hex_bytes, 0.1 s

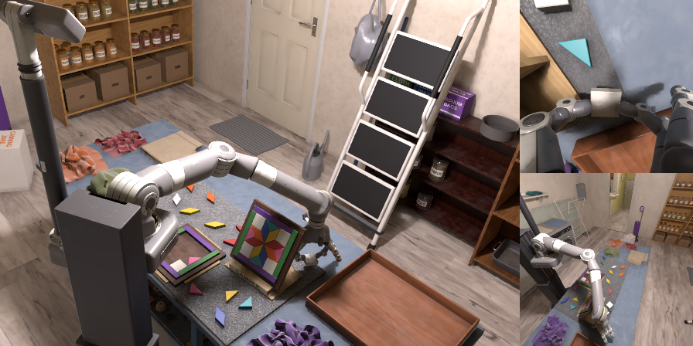R 284 1369 1415, 0 100 0, 96 0 29, 41, tips 0 -35 158, 30 111 167, 0 29 160, -30 107 170. Base. Camera 1435, 3 57 82, 100 -6 0

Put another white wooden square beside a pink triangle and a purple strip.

90E8367E98067F87AFD488008008008007F280B800800800800800800800800800
